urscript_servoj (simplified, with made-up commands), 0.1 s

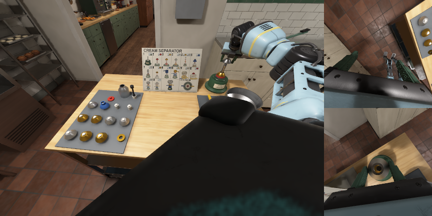R joints 127 83 -105 54 -109 70 38, 406 -849 1061, 21 -46 -86, -90 -44 1, 59. L joints 138 63 -101 92 104 -104 30, 472 410 1162, 0 0 -100, 0 -100 0, 110. Torso joints 467. Base. Head -40 48. Camera 134 -51 1384, 51 -43 -74, -64 -77 0
right: servoj([2.2146, 1.4507, -1.8287, 0.9499, -1.8972, 1.2203, 0.6569])
right: rq_move(119)
left: servoj([2.4065, 1.0912, -1.7700, 1.6104, 1.8141, -1.8138, 0.5254])
left: rq_move(0)
set_torso([0.467])
set_base([0.000, 0.000, 0.0000])
set_head([-0.6983, 0.8359])

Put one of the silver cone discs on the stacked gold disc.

right: servoj([2.2299, 1.4581, -1.8972, 0.9628, -1.8747, 1.1756, 0.6786])
right: rq_move(130)
left: servoj([2.4120, 1.0923, -1.7674, 1.6114, 1.8150, -1.8190, 0.5264])
set_torso([0.465])
